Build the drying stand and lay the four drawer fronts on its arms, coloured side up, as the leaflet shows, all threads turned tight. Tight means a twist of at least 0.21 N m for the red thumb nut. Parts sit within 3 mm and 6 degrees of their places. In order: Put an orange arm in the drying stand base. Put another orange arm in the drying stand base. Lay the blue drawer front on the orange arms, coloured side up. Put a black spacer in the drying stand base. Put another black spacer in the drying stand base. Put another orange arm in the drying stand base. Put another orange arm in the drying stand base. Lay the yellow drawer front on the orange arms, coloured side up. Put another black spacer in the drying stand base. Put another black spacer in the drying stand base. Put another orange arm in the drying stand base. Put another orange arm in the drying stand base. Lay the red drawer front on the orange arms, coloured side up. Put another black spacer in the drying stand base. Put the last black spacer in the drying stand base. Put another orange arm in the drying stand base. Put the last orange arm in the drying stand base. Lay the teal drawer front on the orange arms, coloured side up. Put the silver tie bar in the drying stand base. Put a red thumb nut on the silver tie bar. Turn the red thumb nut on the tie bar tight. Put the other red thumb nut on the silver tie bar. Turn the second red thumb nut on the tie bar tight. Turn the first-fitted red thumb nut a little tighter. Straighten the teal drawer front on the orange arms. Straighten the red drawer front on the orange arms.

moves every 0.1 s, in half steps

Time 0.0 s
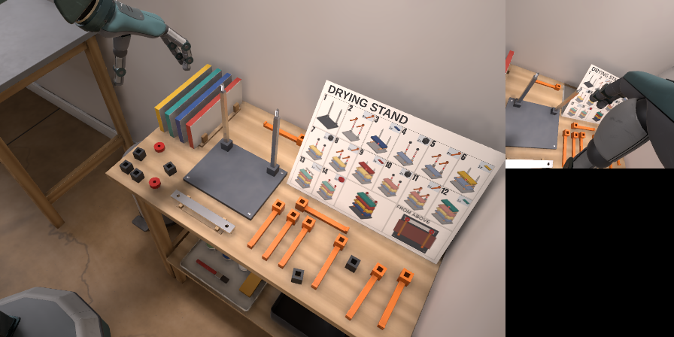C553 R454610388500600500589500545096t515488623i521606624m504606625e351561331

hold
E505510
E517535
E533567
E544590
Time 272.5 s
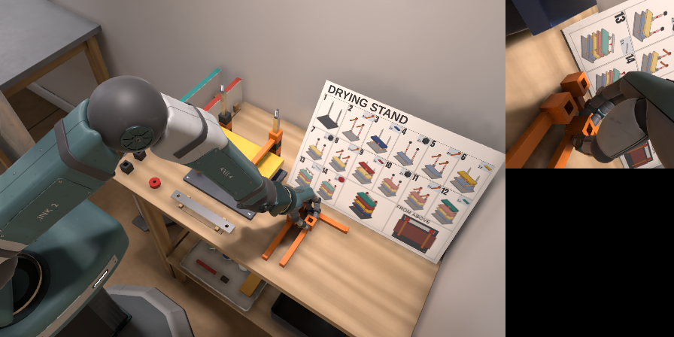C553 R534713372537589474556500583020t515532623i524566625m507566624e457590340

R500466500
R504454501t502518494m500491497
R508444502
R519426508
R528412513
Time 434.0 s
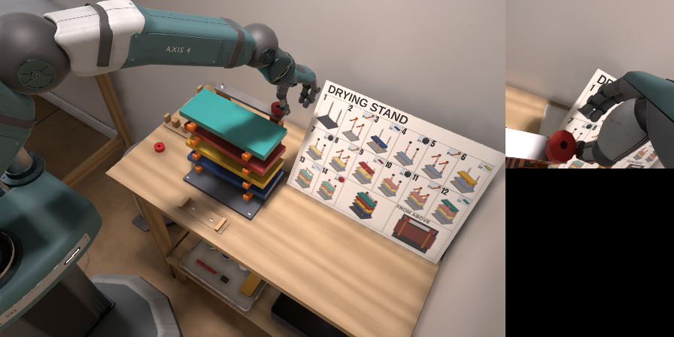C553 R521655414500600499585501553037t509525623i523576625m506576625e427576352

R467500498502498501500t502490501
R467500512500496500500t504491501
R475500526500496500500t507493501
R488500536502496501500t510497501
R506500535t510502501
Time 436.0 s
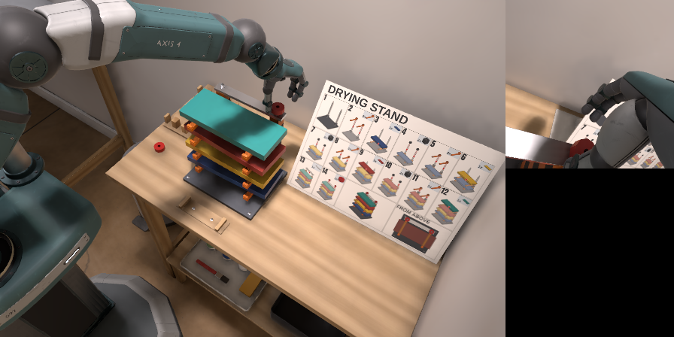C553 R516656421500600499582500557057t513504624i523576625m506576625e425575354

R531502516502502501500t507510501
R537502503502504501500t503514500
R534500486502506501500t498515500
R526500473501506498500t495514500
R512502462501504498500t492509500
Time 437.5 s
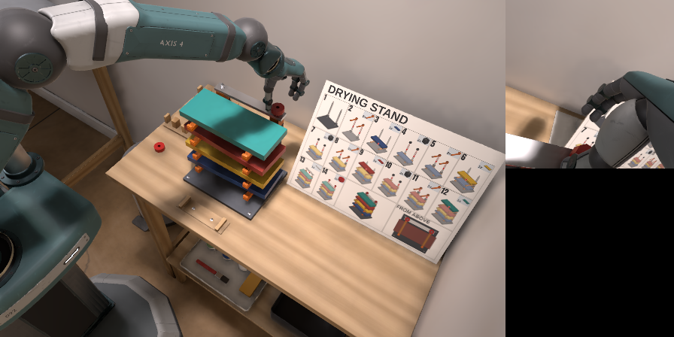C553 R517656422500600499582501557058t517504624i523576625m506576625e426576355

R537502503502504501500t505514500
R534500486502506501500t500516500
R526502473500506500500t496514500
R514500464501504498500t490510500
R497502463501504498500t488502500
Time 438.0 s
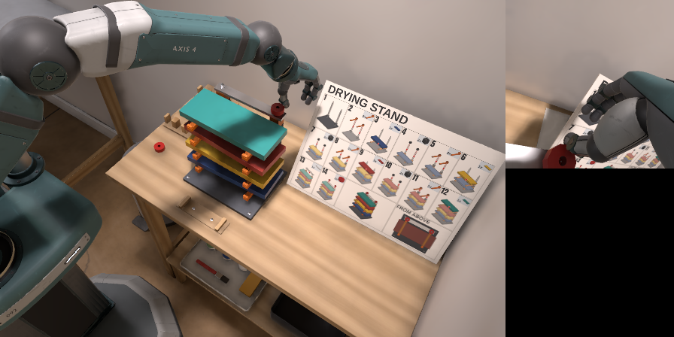C553 R523656417500600500585500553033t522528623i523576625m506576625e429579354

R478502470t489495501
R468504483500500500500t492490501
R462502501500496500500t496487501
R465502512500496500500t500486501
R477500514t505488501
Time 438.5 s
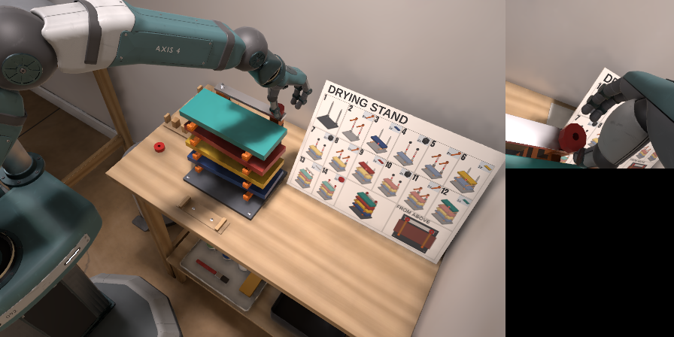C553 R517656415500600500584500554043t506518623i523576625m506576625e424574351

R489500509t508493501
R499500504500500500500t509498501
Rt508501501
Rt506504501
Rt504505500
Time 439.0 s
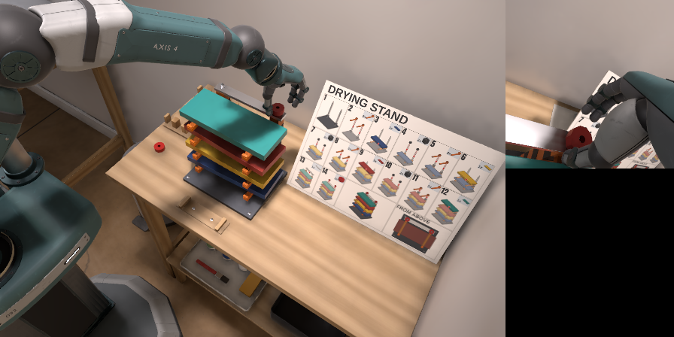C553 R515656416500600500584500555050t517511625i523576625m506576625e424573352

R500498513500500500500t502505500
R500498527500498500500t501506500
R509498532500496500500t501507500
R521500528t500509499
R531500516500502500500t499510499
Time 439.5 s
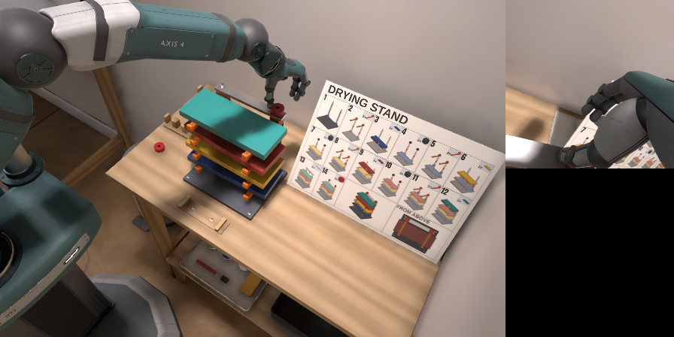C553 R517656422500600500583500556050t521512625i523576625m506576625e426576355

R535500503t496511499
R534500486501504498500t493512499
R528500473501506498500t492513499
R518500464500506500500t489513499
R504500461t483511499
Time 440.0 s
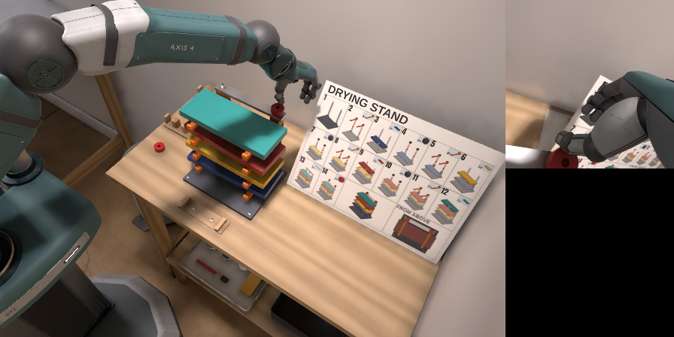C553 R523656417500600501586500552034t529527623i523576625m506576625e429579354

R486504466t480503500
R466504483t483495500
R460500506501496498500t491493501
R466500514500494500500t498491501
R472500510t503490502
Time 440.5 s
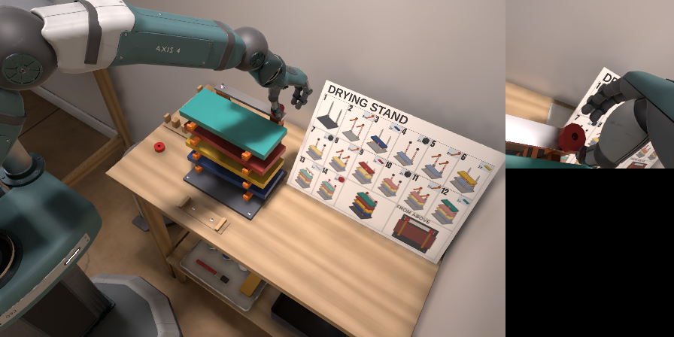C553 R517656415500600500584500554041t504521623i523576625m506576625e424574351

R477500501t506493501
R484500499t509495501
R495500496t508499501
R501500496t505501500
hold
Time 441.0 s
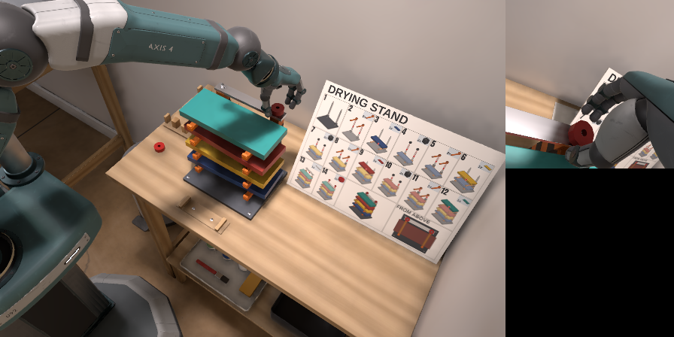C553 R514656415500600500584500554045t515516624i523576625m506576625e422572351

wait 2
Rt500499500i500501500m500502500
hold
R500492500m500501500
R500478500
R496464501
R489456501500498500500
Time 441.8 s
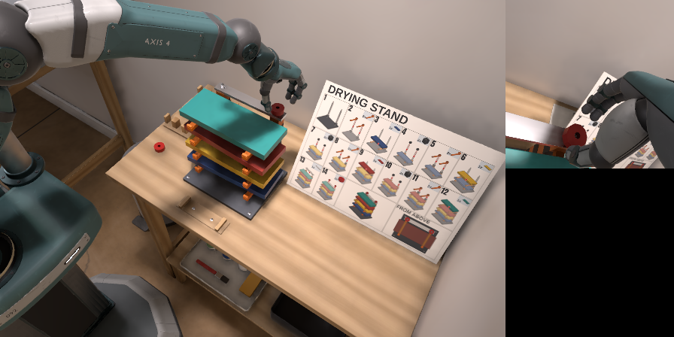C553 R513651415500600500584500554047t515516624i523577625m506578625e421571350

R470462507500496500500
R441480515500492500500
R414494521500488500500
R396504523500484500500
R389510525500484500500
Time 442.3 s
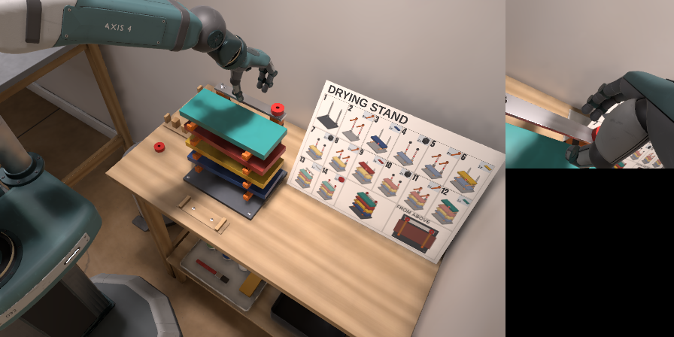C553 R497648418500600500579500561047t515516624i523577625m506578625e411564347

R386512529500482500500
R385512531499482502500
R386512529499482502500
R386512529499480502500
R385514531500478500500
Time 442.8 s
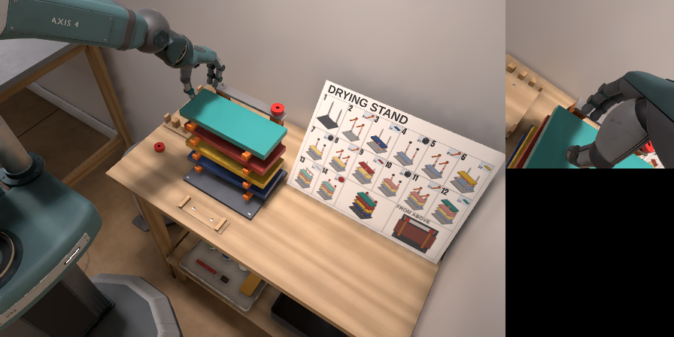C553 R469651425500600500568500573047t515516624i523577625m506578625e398558344

R385520531500478500500
R388530529499478502500
R397546528499480502500
R408566525499482502500
R424586522500484500500
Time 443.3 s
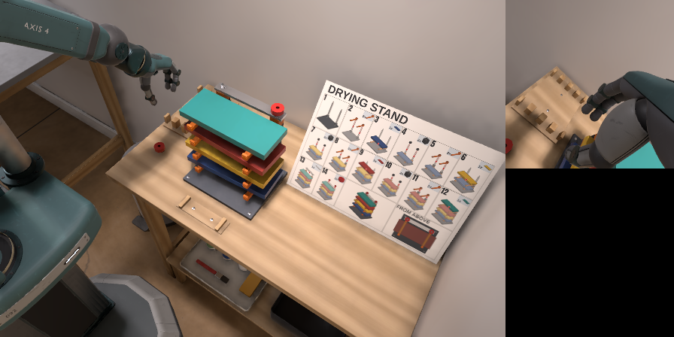C553 R441663432500600500552500585047t515516624i523577625m506578625e392557344

R441598515500488500500
R461606511500492500500
R477610505
R489608503
R496598501
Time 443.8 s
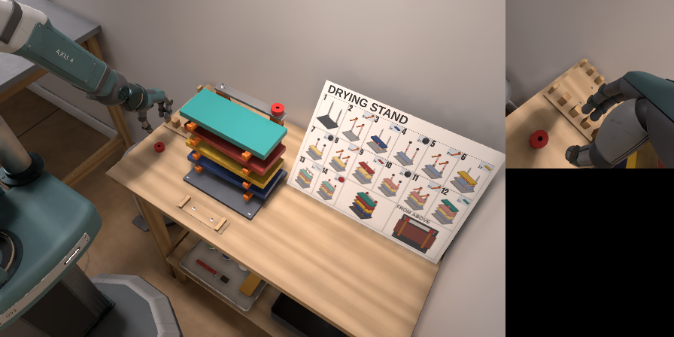C553 R434691434500600500547500588047t515516624i523577625m506578625e398565360

R497580501500500500500
R500562500
R500540500
R500518500
hold
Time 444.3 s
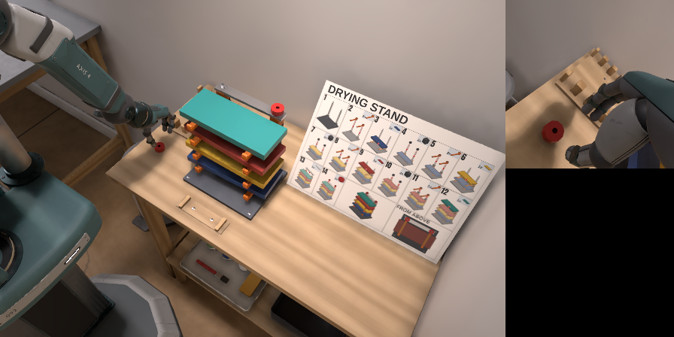C553 R433702434500600500547500588047t515516624i523577625m506578625e403572369

hold
R490520505500498500500
R481540513500496500500
R481548515500494500500
R486542510
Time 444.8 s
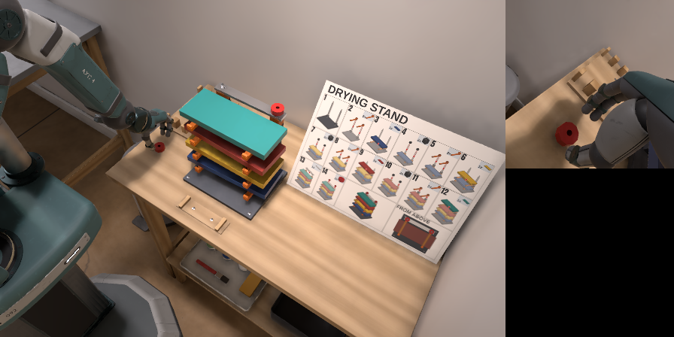C553 R430710436500600500545500589047t515516624i523577625m506578625e404577374

R491536503
R495530503
R497522501
R498518499
hold
